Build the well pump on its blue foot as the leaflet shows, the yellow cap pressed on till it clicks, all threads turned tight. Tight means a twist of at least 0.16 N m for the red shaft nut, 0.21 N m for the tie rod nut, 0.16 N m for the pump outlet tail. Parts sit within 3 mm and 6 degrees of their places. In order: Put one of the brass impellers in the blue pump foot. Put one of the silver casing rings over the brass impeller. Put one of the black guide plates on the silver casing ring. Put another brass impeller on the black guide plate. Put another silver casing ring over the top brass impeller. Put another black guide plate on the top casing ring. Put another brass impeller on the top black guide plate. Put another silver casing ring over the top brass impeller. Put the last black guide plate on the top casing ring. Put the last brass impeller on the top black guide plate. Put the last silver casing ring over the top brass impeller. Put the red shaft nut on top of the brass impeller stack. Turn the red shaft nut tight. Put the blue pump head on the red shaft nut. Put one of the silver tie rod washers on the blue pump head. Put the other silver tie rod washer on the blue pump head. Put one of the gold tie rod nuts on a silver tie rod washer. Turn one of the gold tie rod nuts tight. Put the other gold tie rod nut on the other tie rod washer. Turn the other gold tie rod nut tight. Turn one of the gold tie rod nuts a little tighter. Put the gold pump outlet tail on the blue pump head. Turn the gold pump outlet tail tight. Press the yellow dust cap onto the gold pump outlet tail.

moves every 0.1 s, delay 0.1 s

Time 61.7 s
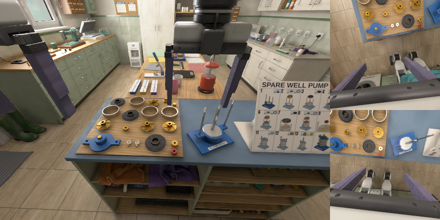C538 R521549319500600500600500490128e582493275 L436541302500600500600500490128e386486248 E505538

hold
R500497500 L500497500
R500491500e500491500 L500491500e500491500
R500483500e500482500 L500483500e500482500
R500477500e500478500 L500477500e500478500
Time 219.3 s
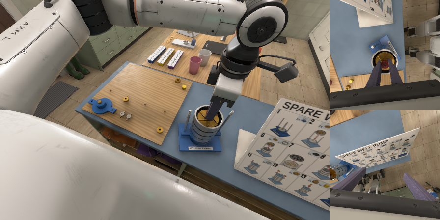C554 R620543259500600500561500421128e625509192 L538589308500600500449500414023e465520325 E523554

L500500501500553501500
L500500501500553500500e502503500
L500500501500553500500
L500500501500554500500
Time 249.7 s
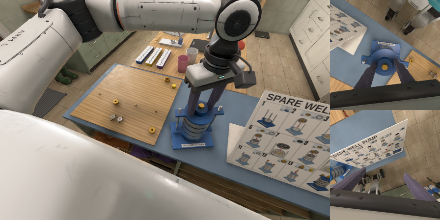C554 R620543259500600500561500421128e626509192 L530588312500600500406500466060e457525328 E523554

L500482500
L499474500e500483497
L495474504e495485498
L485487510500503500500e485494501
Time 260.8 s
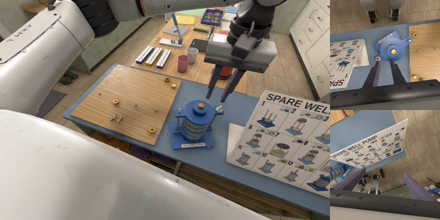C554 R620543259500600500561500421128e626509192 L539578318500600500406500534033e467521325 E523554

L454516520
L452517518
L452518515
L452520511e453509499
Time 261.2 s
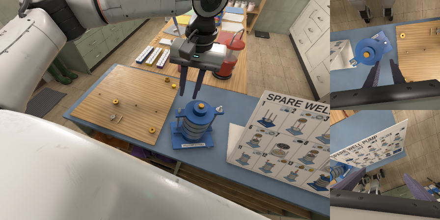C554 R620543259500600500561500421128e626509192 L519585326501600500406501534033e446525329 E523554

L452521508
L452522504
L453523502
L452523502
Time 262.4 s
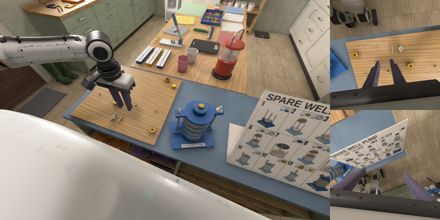C554 R620543259500600500561500421128e626509192 L456614335501600500406500534033e389537308 E523554

L480508505
L490504502
hold
L500500500
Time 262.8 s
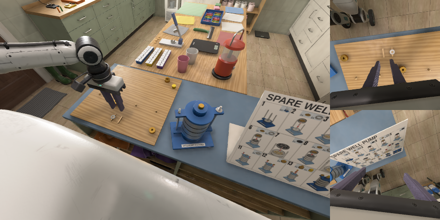C554 R620543259500600500561500421128e626509192 L448617337500600500406500534033e383537302 E523554

hold
hold
B500500507
B500500521
R499500501 L499500500 B500500532
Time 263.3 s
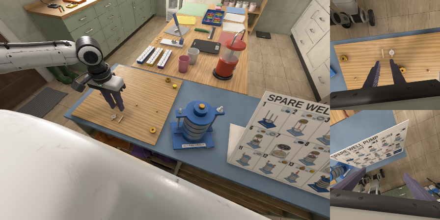C554 R620543259500600500561500421128e625509191 L448617337500600500406500534033e384537303 E523554

B500500531
B500500518
R501500499 L501500500
hold
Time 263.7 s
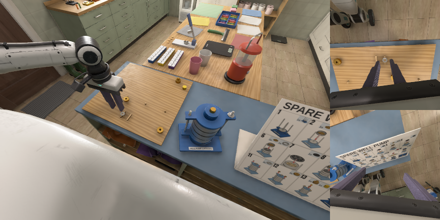C554 R620543259500600499561500421128e626509192 L448617337500600500406500534033e383537301 E523554

hold
R500500500
hold
hold
L500505501
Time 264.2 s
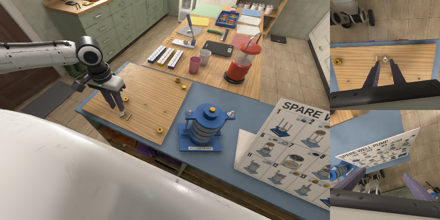C554 R620543259500600500561500421128e626509192 L448617337500600500406500534033e383537302 E523554

L501511502
L501520503
L501526504
L501524503
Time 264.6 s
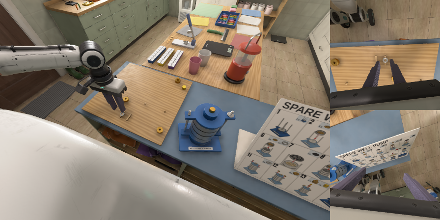C554 R620543259500600500561500421128e626509192 L448622338500600500406500534033e384539303 E523554

L501519501
L500514501
L500509500
L500504500
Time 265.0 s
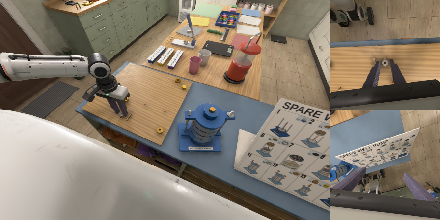C554 R620543259500600500561500421128e626509192 L449631339500600500406500534033e386541304 E523554

hold
L500500500
L500500500500500500479
hold
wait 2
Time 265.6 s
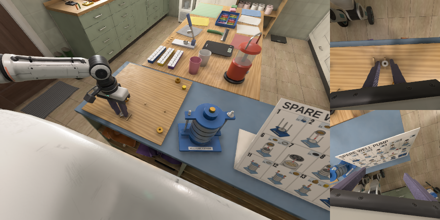C554 R620543259500600500561500421128e626509192 L449632339500600500406500534033e386541305 E523554

hold
hold
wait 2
L500493500
L501484500
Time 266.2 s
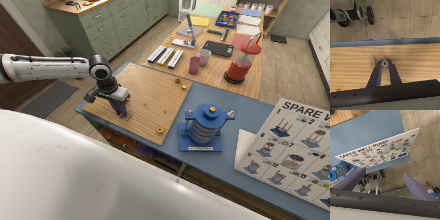C554 R620543259500600500561500421128e626509192 L449632339500600500406500534021e386541305 E523554

L503472499
L508463496
L521464490
L535469484
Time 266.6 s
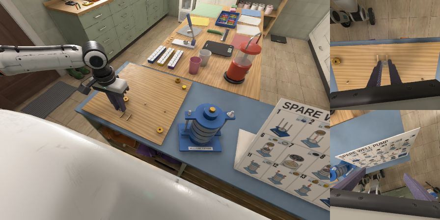C554 R620543259500600500561500421128e626509192 L452618337500600501406500534021e385539304 E523554

L542472482e523492524
L543471481e529490526
L543469481
L542468481
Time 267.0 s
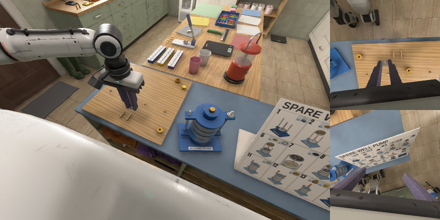C554 R620543259500600500561500421128e626509192 L470605329500600500406499534021e394536313 E523554

L541466481
L541466482
L542468481
L544471480
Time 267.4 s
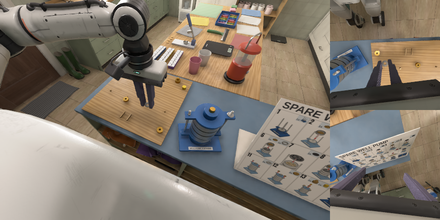C554 R620543259500600500561500421128e626509192 L488590321500600500406500534021e411531323 E523554

L546476480e549483513
L548482479e551483509
L547489479e551487505
L542494481
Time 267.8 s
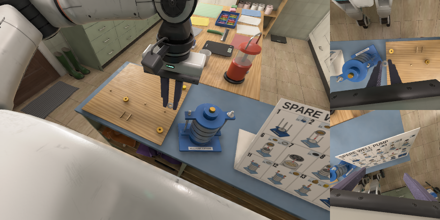C554 R620543259500600500561500421128e626509192 L508581311499600500406499534021e433524328 E523554

L531497487
L519500492
L509501496
hold
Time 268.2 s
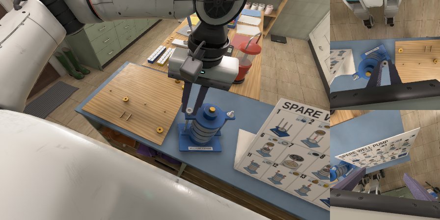C554 R620543259500600500561500421128e626509192 L520580306500600500406500534021e448521328 E523554

hold
hold
L501501506
L502504510
L502507509
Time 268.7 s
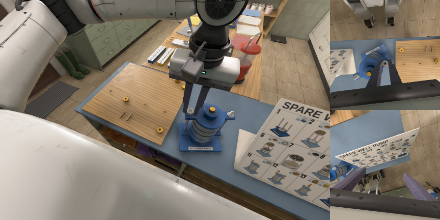C554 R620543259500600500561500421128e626509192 L520580307500600500406500534021e449522328 E523554

L502509505
L501506502
hold
hold
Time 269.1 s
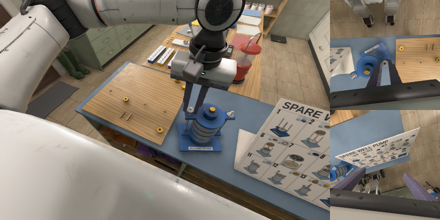C554 R620543259500600500561500421128e626509192 L521583309500600500406500534021e449524329 E523554

hold
L500501500
L500502499
L500504499
L500505500
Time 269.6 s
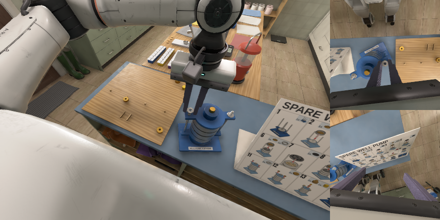C554 R620543259500600500561500421128e626509192 L521584309500600500406500534021e449524329 E523554

L500505500
L500505500
L500506500
L500506500
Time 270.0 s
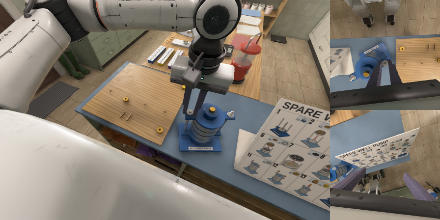C554 R620543259500600500561500421128e626509192 L521586309500600500406500534021e449525329 E523554

L500505500
L500505500
L500505500
hold
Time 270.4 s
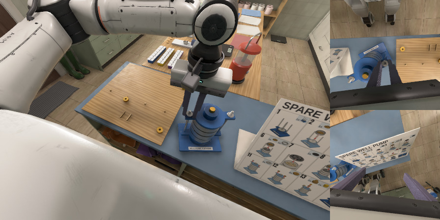C554 R620543259500600500561500421128e626509192 L521589309500600500406500534021e449526329 E523554

L500501500
hold
hold
L500501500500500500515
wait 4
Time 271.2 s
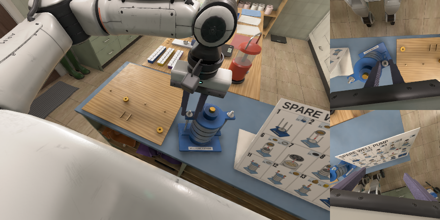C554 R620543259500600500561500421128e626509192 L521589309500600500406500534035e449527329 E523554

hold
L499499501
L499493501
L500484500
L500474500e500484498
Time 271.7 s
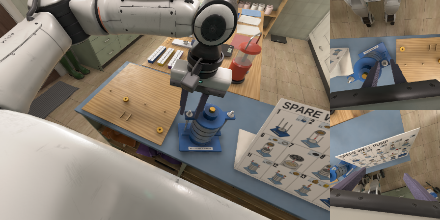C554 R620543259500600500561500421128e626509192 L521588309500600500406500534036e449526329 E523554

L499472502500499500500
L497484508500495500500
L493499515500490501510
L490510520500485500500
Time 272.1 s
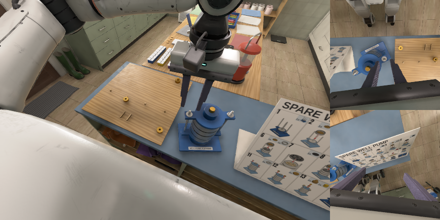C554 R620543259500600500561500421128e626509192 L520578310500600500405500531036e448521328 E523554

L487517521500482500500
L484520518500481500500
L482522514500481500500
L481524509500481500500
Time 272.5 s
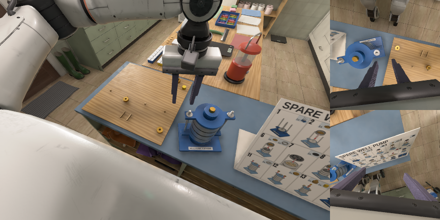C554 R620543259500600500561500421128e626509192 L515584319500600500400500506046e441525329 E523554

L481525503500481500500e479509499
L483526498500481500500e482507498
L484527495500481500500e485510498
L486527494500481500500
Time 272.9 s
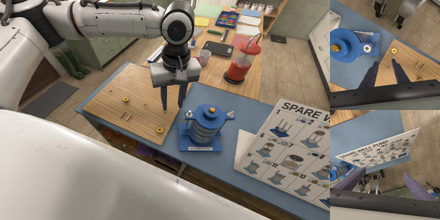C554 R620543259500600500561500421128e626509192 L507595321500600500403500477046e432529329 E523554

L487528493500481500500
L488529492500481501500
L489527492500481501500
L489526491500482500500
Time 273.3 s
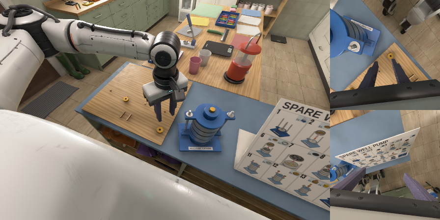C554 R620543259500600500561500421128e626509192 L501608318500600500414500449046e427535328 E523554

L491523492500485500500
L494516495500489500500
L496509497500493500500
hold
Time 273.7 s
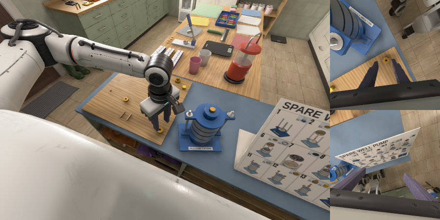C554 R620543259500600500561500421128e626509192 L497618315500600500428500431046e424540327 E523554

hold
hold
L500505501
L498511502
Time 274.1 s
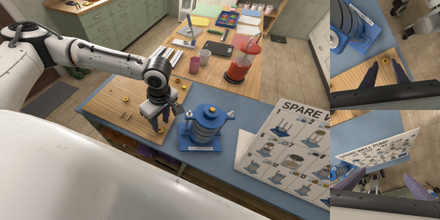C554 R620543259500600500561500421128e626509192 L497619315500600500429500429046e423541327 E523554

L496519503
L496524504
L498523502
L499519501
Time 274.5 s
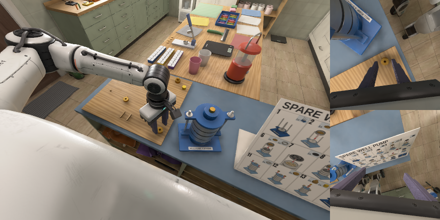C554 R620543259500600500561500421128e626509192 L495626316500600500429500429046e423544326 E523554

L500513500e502503500
L500508500
L500504500
hold
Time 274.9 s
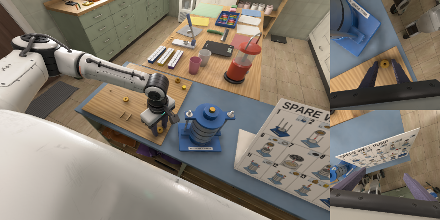C554 R620543259500600500561500421128e626509192 L495632316500600500429500429046e423547326 E523554

hold
L500500500500500500474
hold
hold
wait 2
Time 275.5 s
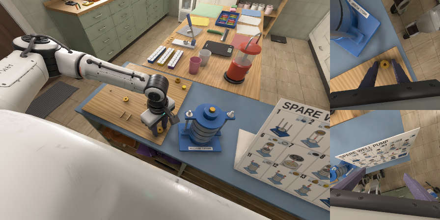C554 R620543259500600500561500421128e626509192 L495633316500600500429500429038e423547326 E523554

hold
hold
hold
L500493500500500500490
L501484501
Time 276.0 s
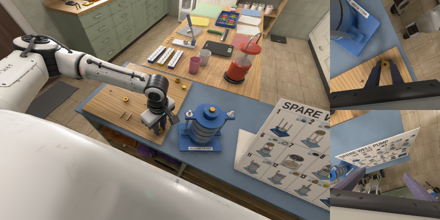C554 R620543259500600500561500421128e626509192 L495633316500600500429500429027e423547326 E523554

L502470502
L504459503500499500500
L514456510500494500500
L525458517500488500500
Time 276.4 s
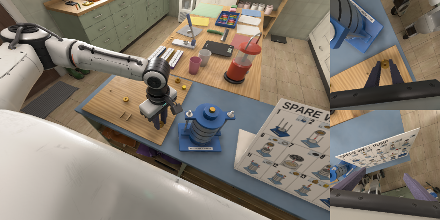C554 R620543259500600500561500421128e626509192 L497618317500600500431500428027e422542327 E523554

L533460520500484500500e531479508
L536462520500482500500
L538464517500482500500
L540465514500482500500
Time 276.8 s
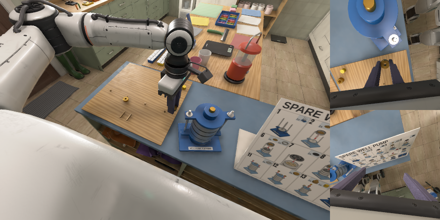C554 R620543259500600500561500421128e626509192 L511601325500600499450499413027e434533329 E523554

L542466509501482500500
L544467503501482500500
L546471495501482499500
L547476487501483499500e545485489
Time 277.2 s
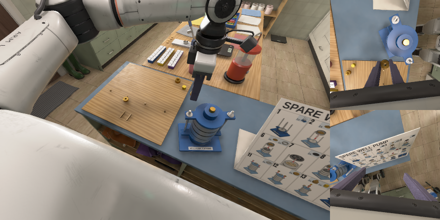C554 R620543259500600500561500421128e626509192 L530586328499600499476499403027e453526328 E523554

L547482479501483499500e547484485
L545488473500482500500
L540494470500483499500
L534498470500485499500
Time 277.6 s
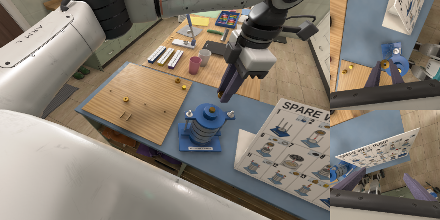C554 R620543259500600500561500421128e626509192 L550579318499600500503500400027e474520322 E523554

L524500477500489499500
L515500485500494499500
L506500493
L501500498500499500500
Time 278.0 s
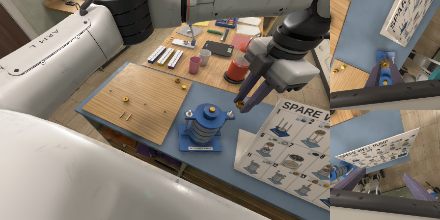C554 R620543259500600500561500421128e626509192 L559579308500600500517500401027e485520316 E523554

hold
hold
L494502499
L488504498
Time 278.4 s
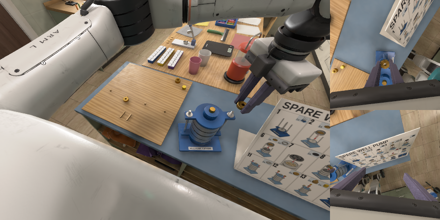C554 R620543259500600500561500421128e626509192 L559579308500600500518500402027e485520315 E523554

L488507498
L493509499e493501504
L497507499
hold
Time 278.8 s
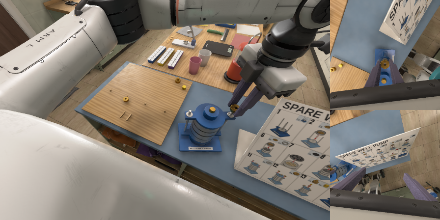C554 R620543259500600500561500421128e626509192 L555582308500600500518500402027e481521318 E523554

hold
hold
L500500501
L500501501
L500502501
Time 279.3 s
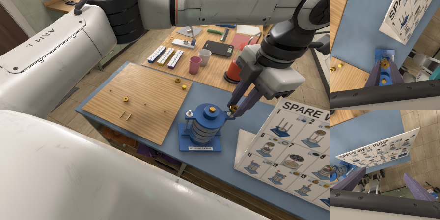C554 R620543259500600500561500421128e626509192 L555582308500600500517500402027e481521318 E523554

L500504500
L500506500
L500506500
L500505500
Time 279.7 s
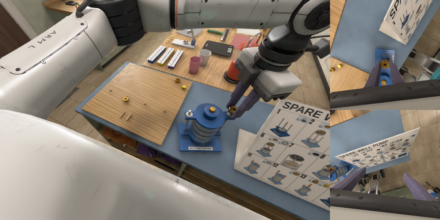C554 R620543259500600500561500421128e626509192 L555584308500600500517500402027e481522318 E523554

L500505500
L500505500
hold
hold
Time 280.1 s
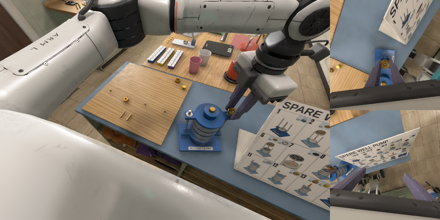C554 R620543259500600500561500421128e626509192 L555586308500600500517500402027e481523319 E523554

L500501501500523500500
L500501501500545500500
L500501501501553500500e501502500
L500501501500553500500
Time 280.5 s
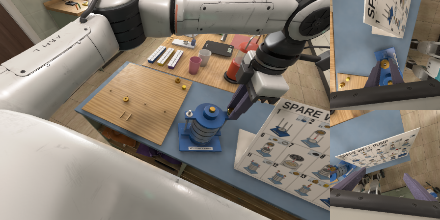C554 R620543259500600500561500421128e626509192 L555586308500600500475500403027e481524319 E523554

L500502501500553500500
L500502501501553500500e501502500
L500502501500553500500
L500502501500553500500
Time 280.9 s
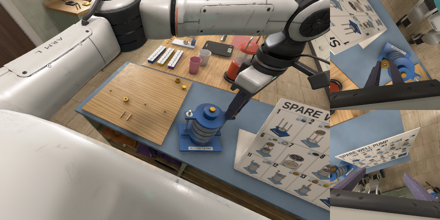C554 R620543259500600500561500421128e626509192 L555586308500600500413500451027e481525319 E523554

L500502501500553500500e500501500
L500502501500553500500
L500502501500553500500
L500502501500554500500
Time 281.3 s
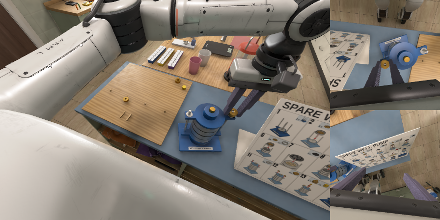C554 R620543259500600500561500421128e626509192 L555586308500600500404500529027e481526319 E523554

L500502501500554500500e498502501
L500502501500553500500
L500502501500553500500
L500502501500549500511e500500500
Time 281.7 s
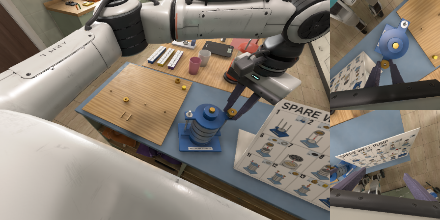C554 R620544259500600500561500421128e626510192 L555587308500600500455500589027e481528319 E523554

L500502501500531500500
L500502501500512500500
hold
hold
